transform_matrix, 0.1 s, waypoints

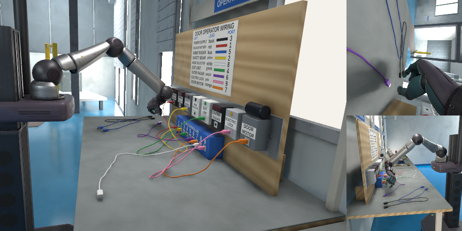R 620 298 75, 47 55 -69, -76 65 0, 16, tips 15 25 124, 15 69 125, 7 43 74, -10 40 66, -22 39 60. Base. Camera 228 -1167 392, 32 93 -21, 95 -31 6
matrix: -0.451 -0.759 0.470 0.620 -0.521 0.651 0.553 0.298 -0.725 0.005 -0.689 0.075; gripper: 0.016; thumb: 0.015 0.025 0.124; index: 0.015 0.069 0.125; middle: 0.007 0.043 0.074; ring: -0.010 0.040 0.066; little: -0.022 0.039 0.060
base: 0.000 0.000 0.000

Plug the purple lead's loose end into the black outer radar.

matrix: -0.448 -0.758 0.475 0.624 -0.518 0.653 0.553 0.297 -0.729 0.002 -0.684 0.071; thumb: 0.016 0.024 0.124; middle: 0.007 0.043 0.073; ring: -0.010 0.040 0.065; little: -0.021 0.039 0.060
